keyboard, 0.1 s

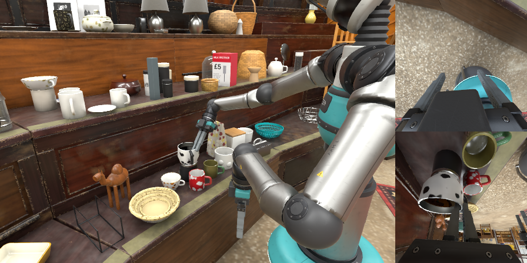R -13 466 1012, -39 75 -53, 76 -6 -64, 7. L 127 521 587, 0 100 0, 25 0 97, 80. Camera 631, 0 35 94, 100 1 0

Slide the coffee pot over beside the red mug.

R> d1 z19
